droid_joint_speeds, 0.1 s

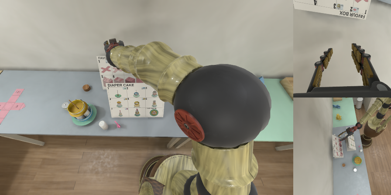R joints -54 13 13 94 70 -18 -64, 575 607 1347, 75 53 -40, -59 81 -3, 62. Torso joints 301. Base. Camera 40 220 1777, 49 17 -85, 33 -94 0

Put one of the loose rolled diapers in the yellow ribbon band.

[0.28, -0.22, 0.43, -0.24, -1.11, 0.04, 0.88, 0.53, 0.000, 0.000, 0.000, 0.00]
